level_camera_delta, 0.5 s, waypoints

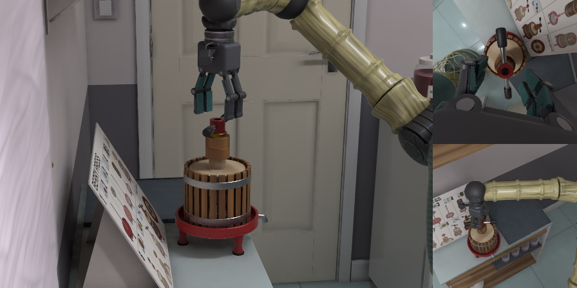R 6 371 1531, -1 100 -1, -76 0 65, 73. Camera 685, 0 28 96, 100 -1 0

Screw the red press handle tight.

R551417522489500524527
